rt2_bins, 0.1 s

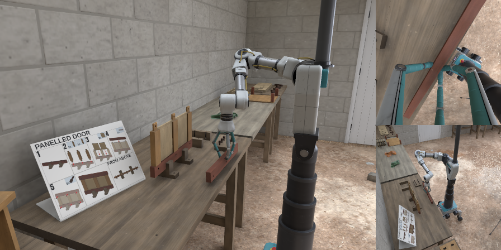R 372 -40 874, 0 0 -100, -100 1 0, 16, tips 0 -22 199, 5 9 196, -5 9 196. Base. Camera -28 1254 1439, 41 -87 -28, -91 -42 0

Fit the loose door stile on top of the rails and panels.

0 129 130 141 128 128 128 254 128 128 128 128 128 128 128 128 128 128 128 128
